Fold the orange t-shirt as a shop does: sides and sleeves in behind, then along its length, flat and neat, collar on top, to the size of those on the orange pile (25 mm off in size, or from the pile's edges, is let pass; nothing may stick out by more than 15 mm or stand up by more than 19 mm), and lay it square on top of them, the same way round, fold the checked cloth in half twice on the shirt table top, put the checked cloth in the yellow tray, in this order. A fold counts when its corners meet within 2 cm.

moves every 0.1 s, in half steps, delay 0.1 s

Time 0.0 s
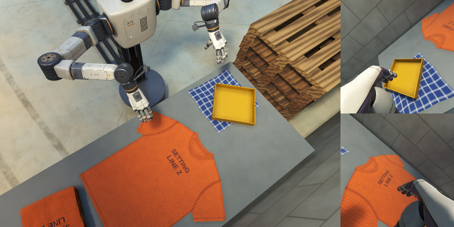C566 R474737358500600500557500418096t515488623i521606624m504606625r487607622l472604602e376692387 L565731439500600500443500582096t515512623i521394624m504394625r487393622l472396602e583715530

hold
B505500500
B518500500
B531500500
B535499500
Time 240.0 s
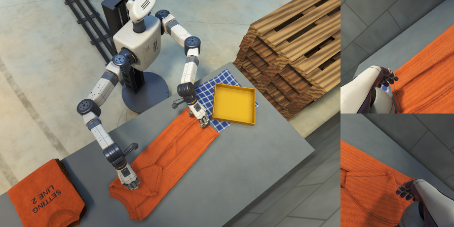C566 R459785282500600500554500416080t515499624i521594625m504594625r487594622l473594608e397758365 L545783361507599492432511572080t515501624i521406625m504406625r487405622l472405607e540746465

R533500501500496500500 L520500514500496500500 B500500490
R538500501500496500500 L524500516500494500500 B500500489
R543500502500494500500 L528500520500494500500 B500500487
R546500503500494500500 L529500522500494500500 B500500485
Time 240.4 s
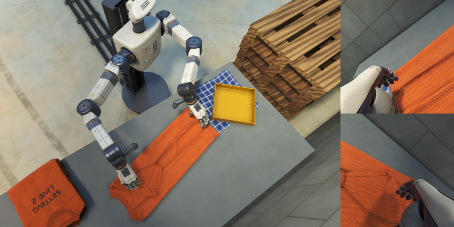C566 R459785282500600500554500416080t515499624i521594625m504594625r487594622l473594608e397758365 L546783361507599492432511572080t515501624i521406625m504406625r487405622l472405607e542746465

R550500503500494500500 L532500523500494500500 B500500484
R555500502500492500500 L536500525500492500500 B500500483
R560502504500492500500 L537500527501492502500 B500500482
R566500505500492500500 L541500529501492502500e530492524 B500500480
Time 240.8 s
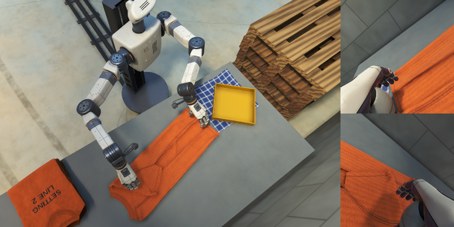C566 R458785282500600500554500416080t515499624i521594625m504594625r487594622l473594608e397759365 L545783361507599492432511572080t515501624i521406625m504406625r487405622l472405607e546746464

R568500504500492500500 L542500531500492500500 B500500479
R569500503500490500500 L544500532500490500500 B500500478
R572500504500490500500e544494488 L544500532500490500500 B500500478
R574500503500490500500e546494487 L547500533502490499500 B500500478
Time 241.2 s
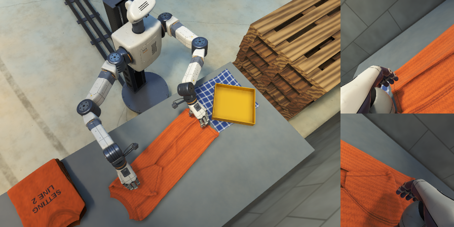C566 R458785282500600500554500416080t515499624i521594625m504594625r487594622l473594608e397759365 L545783362507599492432511572080t515501624i521406625m504406625r487405622l472405607e551745463

R576498504500490500500e548496488 L549500536502490499500 B500500477
R579500504500490500500e552494486 L549500536500490500500 B500500476
R579500504500490500500 L548500534500490500500 B500500476
R579500504500490500500 L549500536500490500500 B500500475
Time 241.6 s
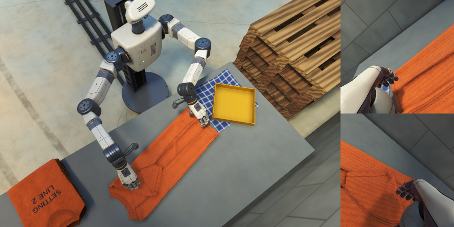C566 R459785282500600500554500416080t515499624i521594625m504594625r487594622l473594608e398757366 L546783362507599492432511572080t515501624i521406625m504406625r487405622l472405607e555745462

R580500506498488501500 L549500536500490500500 B500500475
R579500504497488499500 L551500535500488500500 B500500475
R579498504499490498500 L549500536500488500500 B500500476
R575500505500490500500 L549500536500490500500e532492535 B500500476
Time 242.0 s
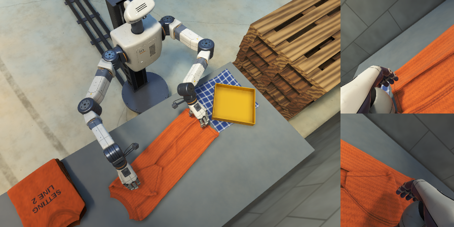C566 R459785282500600500555500416080t515499624i521594625m504594625r487594622l473594608e399757367 L546783362507599492432511572080t515501624i521406625m504406625r487405622l472405607e560745460

R577500505500490500500 L548500534501490502500 B500500477
R575500505500490500500 L547500533501490502500 B500500477
R572500504500490500500e553486492 L544500532500490500500 B500500478
R570500505500492500500e551486493 L544500532500490500500 B500500478
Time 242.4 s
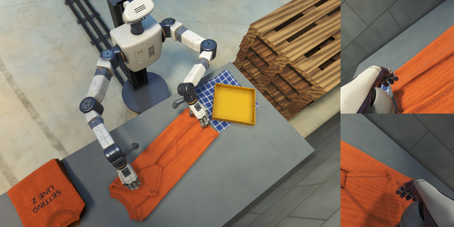C566 R459785282500600500554500416080t515499624i521594625m504594625r487594622l473594608e401757368 L546783362507599492431510572080t515501624i521406625m504406625r487405622l472405607e563744458

R566500505500492500500 L542500531502492499500 B500500480
R563500505500492500500 L539500530502492499500 B500500481
R560500504500492500500 L539500526500492500500 B500500481
R557500501500492500500 L535500524500492500500 B500500482
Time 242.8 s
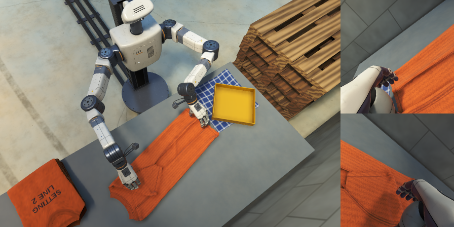C566 R459785282500600500554500416080t515499624i521594625m504594625r487594622l473594608e403755370 L546783362507599492431511572080t515501624i521406625m504406625r487405622l472405607e566744457

R550500503500492500500 L532500523500494500500 B500500484
R548500502500494500500 L529500522500494500500 B500500486
R543500502498496501500 L527500519500494500500 B500500487
R538500501500496500500 L524500516 B500500489
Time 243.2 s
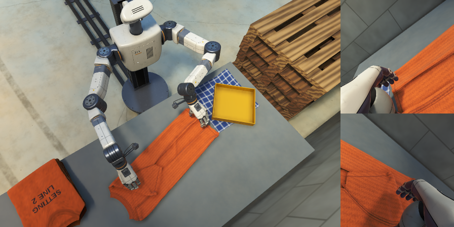C566 R459786282500600500555500416080t515499624i521594625m504594625r487594622l473594608e406754371 L546783362507599492431511572080t515501624i521406625m504406625r487405622l472405607e569745455

R532500502500496500500 L520500514500496500500 B500500490
R527500503500496500500 L517500513500496500500 B500500491
R522500501 L513500511 B500500493
R516500500500498500500 L509500507500498500500e505490509 B500500495
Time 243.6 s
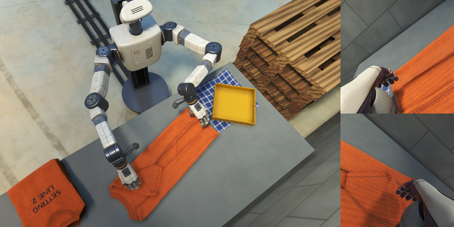C566 R459785282499600500554500416080t515499624i521594625m504594625r487594622l473594608e408753373 L546783362507599492431511572080t515501624i521406625m504406625r487405622l472405607e570745454

R510500501 L506500503e503492505
R504500500 L504500502
hold
hold
